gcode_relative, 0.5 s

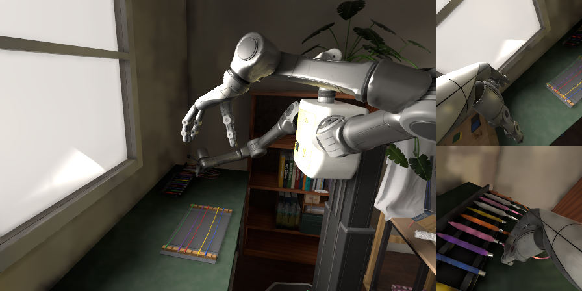R 628 -578 21, 25 -5 -97, -20 -98 0, 0, tips 18 44 122, 20 58 124, 7 48 70, -11 46 62. L 482 380 548, 0 0 -100, -94 34 0, 104, tips 9 10 133, 25 -112 135, 6 -113 135, -11 -113 131. Base. Camera 451 1007 718, 2 -96 -29, -100 -3 2

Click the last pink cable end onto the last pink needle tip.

T1 G91 G1 X4.3 Y-0.6 Z0.2
